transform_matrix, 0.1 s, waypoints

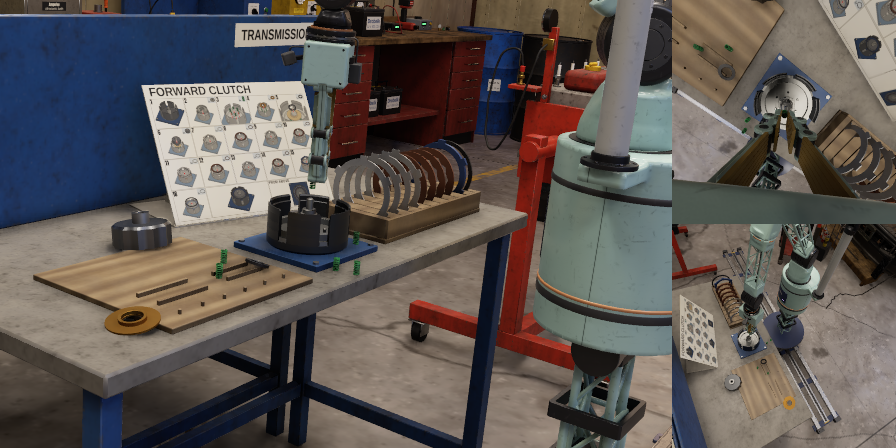R 516 251 151, 2 1 -100, 49 -87 0, 10. Camera -522 1673 535, 55 -79 -27, -81 -59 8
matrix: 0.871 0.491 0.017 0.516 0.491 -0.871 0.009 0.251 0.020 0.001 -1.000 0.151; gripper: 0.010

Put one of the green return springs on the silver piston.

matrix: 0.865 0.502 -0.001 0.493 0.502 -0.865 -0.001 0.232 -0.001 0.000 -1.000 0.087; gripper: 0.000
